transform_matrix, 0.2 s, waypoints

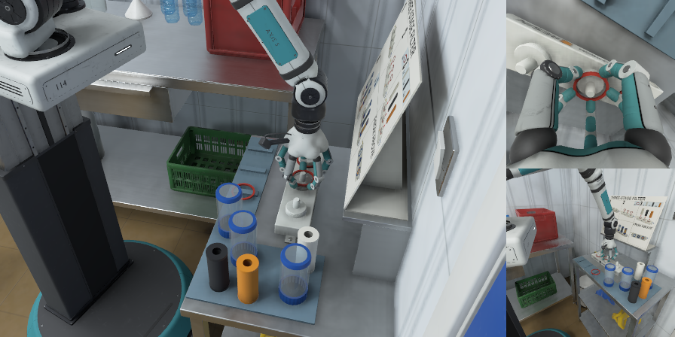R 596 234 59, 0 0 -100, 21 98 0, 55, tips 0 -34 146, 33 -11 146, 21 29 146, -21 29 146, -33 -11 146. Base. Camera 920 -559 807, -39 66 -65, 86 50 -1
matrix: -0.977 0.211 0.000 0.596 0.211 0.977 -0.003 0.234 -0.001 -0.003 -1.000 0.059; gripper: 0.055; thumb: 0.000 -0.034 0.146; index: 0.033 -0.011 0.146; middle: 0.021 0.029 0.146; ring: -0.021 0.029 0.146; little: -0.033 -0.011 0.146
base: 0.000 0.000 0.000

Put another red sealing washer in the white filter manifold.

matrix: -0.977 0.211 0.000 0.596 0.211 0.977 -0.003 0.233 -0.001 -0.003 -1.000 0.056; gripper: 0.040; thumb: 0.000 -0.024 0.143; index: 0.023 -0.008 0.143; middle: 0.014 0.018 0.142; ring: -0.014 0.019 0.142; little: -0.023 -0.007 0.142
